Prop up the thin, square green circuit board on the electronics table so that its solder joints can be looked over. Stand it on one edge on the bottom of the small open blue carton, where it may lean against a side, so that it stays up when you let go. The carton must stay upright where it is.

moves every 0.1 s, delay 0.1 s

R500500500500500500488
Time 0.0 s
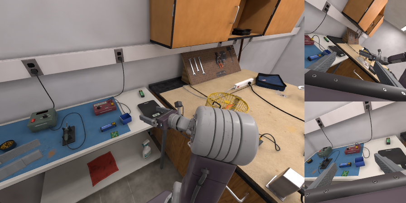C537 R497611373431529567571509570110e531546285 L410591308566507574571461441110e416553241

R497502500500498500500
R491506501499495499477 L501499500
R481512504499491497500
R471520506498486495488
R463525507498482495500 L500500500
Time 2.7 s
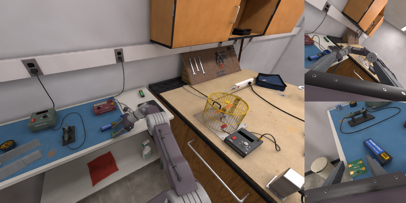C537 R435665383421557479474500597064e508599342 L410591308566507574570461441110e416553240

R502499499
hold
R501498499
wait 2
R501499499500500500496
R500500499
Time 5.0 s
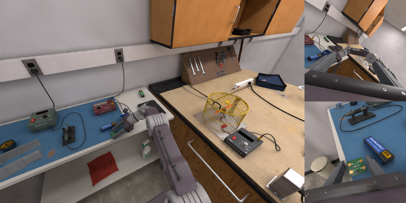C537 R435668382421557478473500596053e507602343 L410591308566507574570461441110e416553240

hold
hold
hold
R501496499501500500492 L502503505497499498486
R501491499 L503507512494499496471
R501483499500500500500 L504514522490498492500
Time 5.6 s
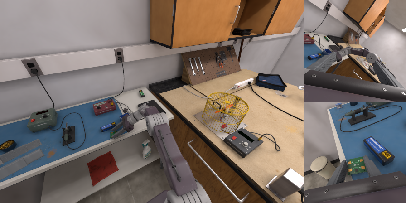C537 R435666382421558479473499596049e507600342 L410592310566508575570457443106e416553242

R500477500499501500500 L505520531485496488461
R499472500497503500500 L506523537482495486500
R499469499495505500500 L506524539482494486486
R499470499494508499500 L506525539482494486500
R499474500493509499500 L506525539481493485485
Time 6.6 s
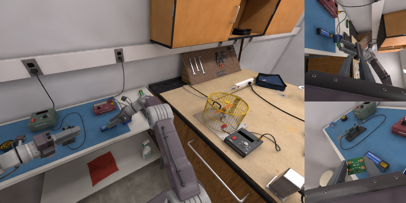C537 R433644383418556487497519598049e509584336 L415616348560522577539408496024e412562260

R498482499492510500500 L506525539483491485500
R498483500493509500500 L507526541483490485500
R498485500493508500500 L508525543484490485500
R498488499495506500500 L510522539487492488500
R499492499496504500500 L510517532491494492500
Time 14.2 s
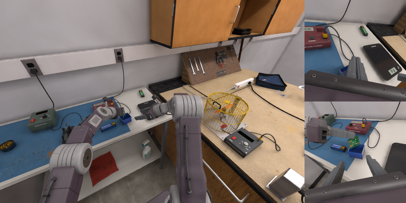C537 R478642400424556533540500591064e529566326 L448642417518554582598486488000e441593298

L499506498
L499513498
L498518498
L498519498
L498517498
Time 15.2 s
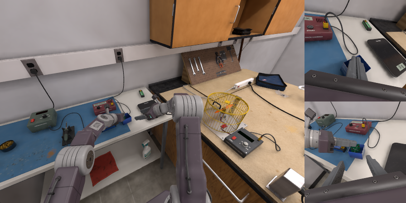C537 R478642400424556533540500591064e529566326 L447655417518554582598486488000e441599300

hold
hold
L500500498500500500510
L500500498500500500509
hold
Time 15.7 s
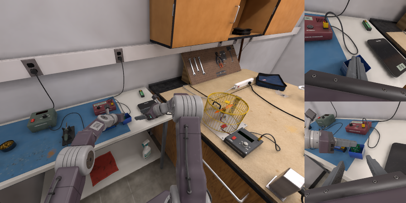C537 R478642401424556533540500591064e529566326 L447655417518553583598486488007e441599300

hold
L499498497
L499496497
L498491496
L496486493500501501500
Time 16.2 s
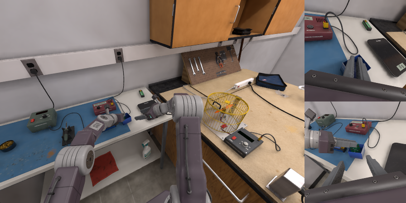C537 R478642400424556533540500591064e529566326 L447654417518554583598486488009e440598299

L490480484500505503500
L483473473499509505500
L477470464499511507536
L475472460500513508500
L478477464500512507500
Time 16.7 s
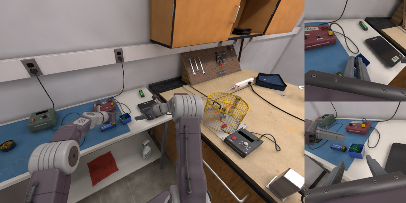C537 R478642400424556533540500592064e529566326 L440642405523556580597494476009e436584293

L484484474500509504500
L491492484499505502500
L497497493
L499499497500501501500
hold
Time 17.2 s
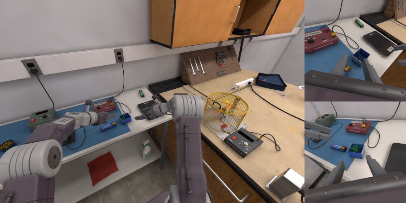C537 R478642401424556533540500591064e529566326 L434637396528557577594500465045e431575286

hold
hold
hold
hold
L500499499
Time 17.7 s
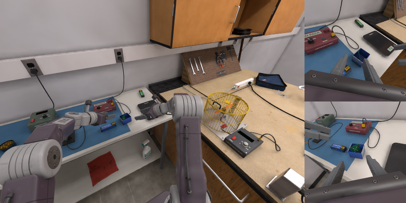C537 R478642401424556533540500591064e529566326 L434637396528557577594500465045e431575286

hold
hold
hold
hold
hold
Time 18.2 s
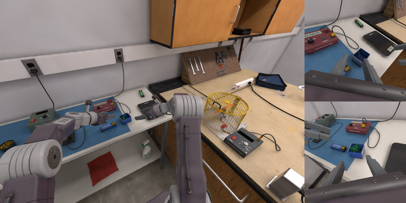C537 R478642401424556533540500591064e529566326 L434637396528557577594500465045e431575286

done
